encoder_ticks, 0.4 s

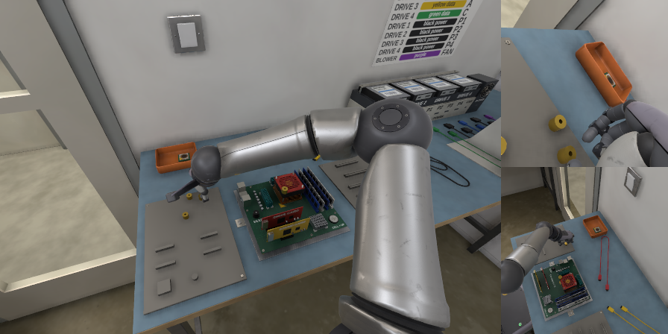R joints 134 40 40 111 76 48 -104, 537 -130 18, 0 0 -100, 100 -5 0, 13, tips 14 21 90, 14 57 92, 6 36 62, -8 34 56. Torso joints 652. Base. Head -30 42. Camera 123 -44 476, 64 -37 -67, -50 -87 0
3575,2505,2503,3312,2914,2593,868,13,14,21,90,14,57,92,6,36,62,-8,34,56,652,0,0,2048,1706,2525

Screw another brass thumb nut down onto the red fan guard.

3550,2499,2491,3316,2870,2577,907,13,14,21,90,14,58,92,6,36,62,-8,34,55,652,0,0,2048,1705,2525
